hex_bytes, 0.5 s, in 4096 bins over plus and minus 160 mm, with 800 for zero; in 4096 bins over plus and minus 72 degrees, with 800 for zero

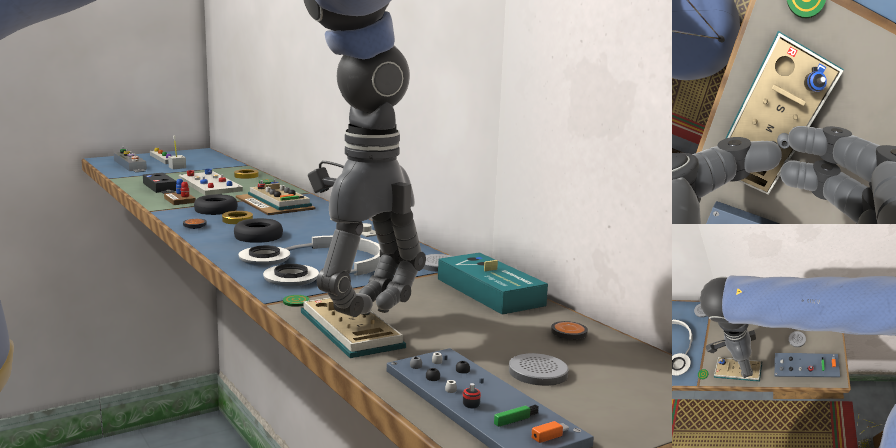R 39 334 865, 0 100 1, 66 -1 75, 2, tips 0 -14 159, 15 13 161, -15 8 159. Camera 361, 0 26 97, 100 0 0

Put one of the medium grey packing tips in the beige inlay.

7FA7F583E800800800FFF800800800800800800800800800
